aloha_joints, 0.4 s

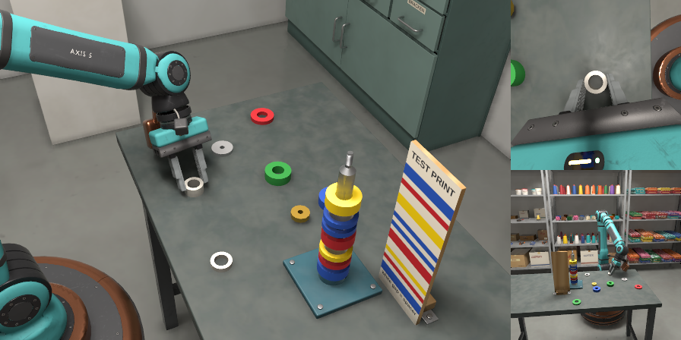R joints -7 -13 134 -29 66 -70, 459 -53 25, 0 -45 -90, -100 0 0, 39. Camera 119 -851 812, 39 64 -66, 85 -52 1
[-0.115, -0.234, 2.344, -0.508, 1.144, -1.215, 0.35]

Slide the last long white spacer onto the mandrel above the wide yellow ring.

[-0.111, -0.251, 2.315, -0.499, 1.184, -1.243, 0.26]
